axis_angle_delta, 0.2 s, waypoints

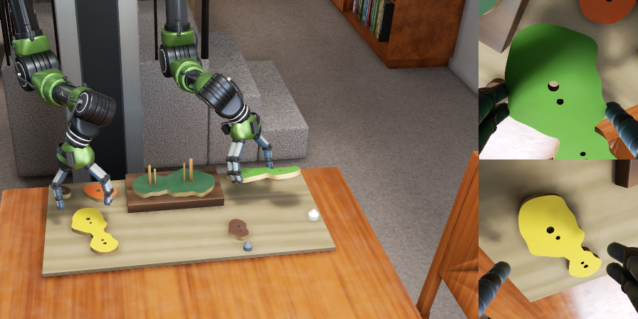R 561 -55 88, 33 11 -94, 17 97 18, 101, tips 0 -60 145, 12 59 146, -12 59 146. L 497 379 99, 39 14 -91, -50 86 -8, 98, tips 0 58 146, 12 -57 147, -12 -57 147. Camera 1977 28 1096, -83 17 -54, 18 98 4

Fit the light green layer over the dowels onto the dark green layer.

right position: 0.0 0.0 0.0; thumb: 0.0 0.0 0.0; index: 0.0 0.0 0.0; middle: 0.0 0.0 0.0
left position: -0.5 -1.7 1.8; rotation: -0.32 -0.51 0.80 21.2; gripper: 8.3; thumb: 0.0 -1.8 0.1; index: 0.0 1.4 0.1; middle: 0.0 1.6 0.1
